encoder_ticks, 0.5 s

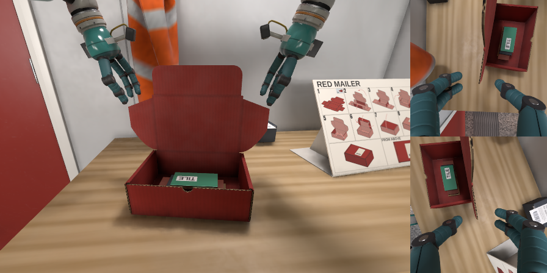R joints 93 37 -52 56 -93 85 -140, 648 -92 238, 13 32 -94, 99 -9 11, 58, tips 0 -38 146, 12 37 147, -12 37 147. L joints 86 58 -53 63 -86 85 -148, 632 264 237, 16 -30 -94, -98 -17 -11, 58, tips 0 38 146, 12 -37 146, -12 -37 146. Torso joints 463. Base. Camera 199 11 291, 93 11 -35, 12 -99 0
3104,2472,1454,2682,986,3018,458,58,0,-38,146,12,37,147,-12,37,147,3025,2703,1449,2769,1073,3017,369,58,0,38,146,12,-37,146,-12,-37,146,463,0,0,2048

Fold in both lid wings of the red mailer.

3110,2432,1446,2601,1002,3037,426,47,0,-33,146,12,32,147,-12,32,147,3032,2661,1436,2690,1085,3044,341,47,0,33,146,12,-32,147,-12,-32,146,463,0,0,2048
